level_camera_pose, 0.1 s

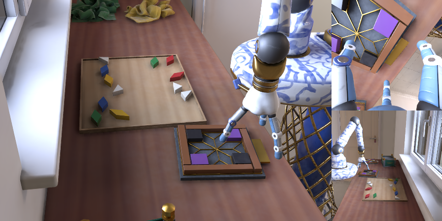R 247 605 822, -1 100 0, 100 1 6, 142, tips 0 -83 147, 70 40 147, -71 41 147. Base. Camera 667, 1 54 84, 100 -3 0
R562651456499600500600501506142t500500500i500500500m500500500 B500500500

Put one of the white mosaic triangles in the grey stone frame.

Rt500502500i499500500m501500500
